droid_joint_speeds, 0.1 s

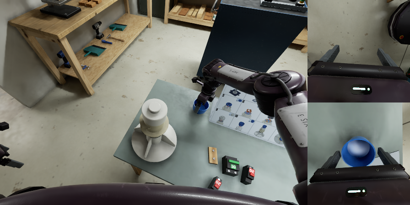R joints 79 15 -126 38 -56 22 69, 617 -250 779, 0 0 -100, 80 -60 0, 108. L joints 98 103 -125 84 -63 1 42, 261 624 832, 0 0 -100, -50 -87 0, 110. Torso joints 764. Base. Camera 128 6 1465, 58 3 -81, 5 -100 0

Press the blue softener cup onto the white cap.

[0.00, 0.00, 0.00, 0.00, 0.00, 0.00, 0.00, 0.38, 0.00, 0.00, 0.00, 0.00, 0.00, 0.00, 0.00, 0.00, 0.000, 0.000, 0.000, 0.00]
